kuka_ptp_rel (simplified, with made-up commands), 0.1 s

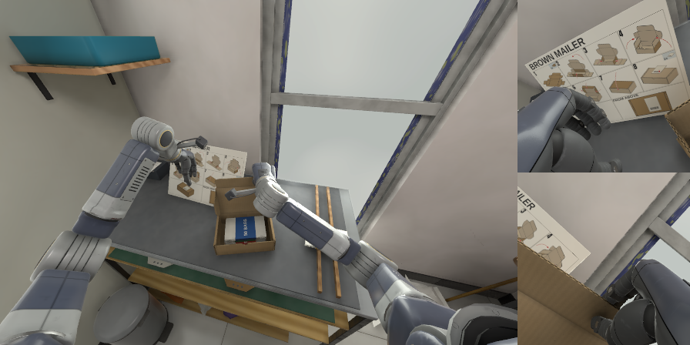R joints 21 50 -65 99 -8 -74 55, 615 -59 1081, 54 -1 -84, 84 -2 54, 0, tips 15 39 124, 21 51 126, 5 51 125, -13 52 123, -28 49 109. L joints 26 73 -47 76 41 -95 26, 620 181 1111, -9 0 -100, -100 2 9, 38, tips 14 -21 124, 21 -73 125, 4 -74 125, -13 -74 122, -28 -76 109. Torso joints 636. Base. Camera 118 -9 1510, 78 -9 -62, -11 -99 0

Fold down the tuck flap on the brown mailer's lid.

R: PTP_REL {A1 1.54, A2 -2.82, A3 -2.13, A4 0.53, A5 -6.31, A6 3.00, A7 2.66}
L: PTP_REL {A1 -1.58, A2 0.23, A3 -0.21, A4 -0.45, A5 -0.53, A6 -0.06, A7 1.20}
L: GRIP(38.0)
